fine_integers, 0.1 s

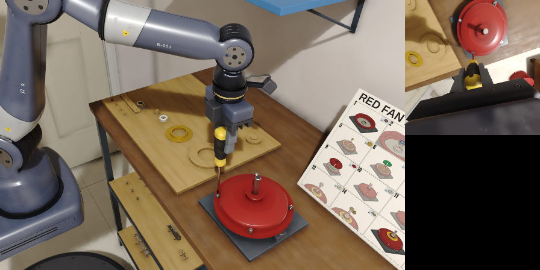R 449 -278 219, 0 1 -100, -9 -100 -1, 31. Base. Camera 52 -738 715, 46 63 -62, 82 -57 3
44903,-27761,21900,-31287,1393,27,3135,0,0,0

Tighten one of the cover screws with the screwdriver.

44816,-27506,21953,-30687,-6636,2,2177,0,-17,0
